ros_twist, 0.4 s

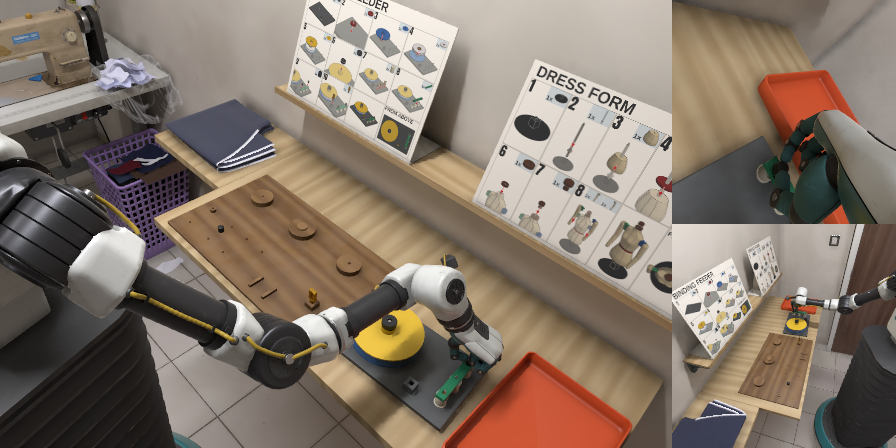R 460 -631 53, -4 2 -100, 33 -94 -3, 3, tips 16 33 107, 20 58 109, 6 45 63, -10 43 56, -22 41 51. Base. Camera -223 -662 919, 67 35 -66, 52 -85 8

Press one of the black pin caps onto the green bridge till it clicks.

twist: {linear: {x: 0.000, y: 0.000, z: 0.000}, angular: {x: 0.00, y: 0.00, z: 0.00}}
gripper: {position: 0.017}
thumb: {thumb_x: 0.002, thumb_y: -0.020, thumb_z: 0.001}
index: {index_x: -0.005, index_y: 0.028, index_z: -0.002}
middle: {middle_x: 0.000, middle_y: -0.005, middle_z: 0.018}
ring: {ring_x: 0.000, ring_y: -0.005, ring_z: 0.016}
little: {little_x: -0.001, little_y: -0.003, little_z: 0.008}
cmd_vel: {linear: {x: 0.000, y: 0.000}, angular: {z: 0.000}}
